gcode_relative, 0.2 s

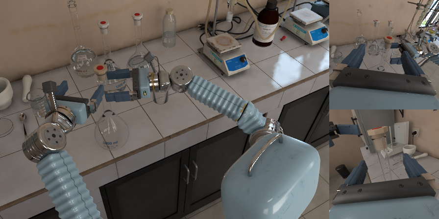R 562 128 276, 40 91 -6, 92 -40 0, 94. L 501 223 353, 78 -61 -17, -62 -79 0, 94. Camera -173 334 939, 61 -33 -72, -48 -88 0

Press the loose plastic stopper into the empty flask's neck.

T1 G91 G1 X-13.5 Y-31.7 Z2.3
T2 G91 G1 X-3.4 Y3.3 Z-0.6
